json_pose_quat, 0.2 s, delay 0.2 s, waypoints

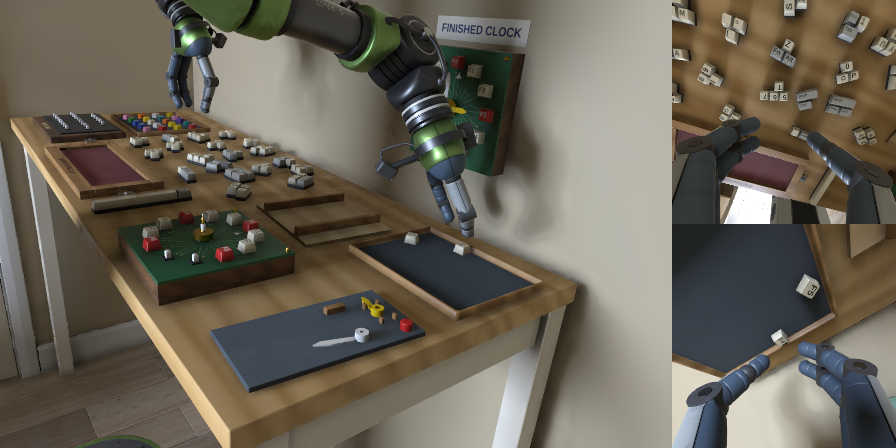R 541 -298 878, 46 -7 -88, 45 88 17, 30, tips 0 -24 145, 12 23 147, -12 23 147. L 377 261 954, 0 -1 -100, 26 -97 1, 50, tips 0 34 145, 12 -34 146, -12 -33 147. Base. Camera -10 -746 1129, 56 74 -37, 81 -58 6
{"right": {"position": [0.541, -0.298, 0.878], "rotation": [0.240, 0.247, 0.938, 0.026], "gripper": 0.030, "thumb": [0.000, -0.024, 0.145], "index": [0.012, 0.023, 0.147], "middle": [-0.012, 0.023, 0.147]}, "left": {"position": [0.377, 0.261, 0.954], "rotation": [0.003, 0.991, 0.132, 0.001], "gripper": 0.050, "thumb": [0.000, 0.034, 0.145], "index": [0.012, -0.034, 0.146], "middle": [-0.012, -0.033, 0.147]}, "base": [0.000, 0.000, 0.000]}

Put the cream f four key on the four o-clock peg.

{"right": {"position": [0.552, -0.300, 0.866], "rotation": [0.243, 0.219, 0.944, 0.034], "thumb": [0.000, -0.023, 0.146], "middle": [-0.012, 0.022, 0.146]}, "left": {"position": [0.377, 0.261, 0.955], "rotation": [0.005, 0.991, 0.133, 0.001], "gripper": 0.051, "middle": [-0.012, -0.034, 0.147]}}
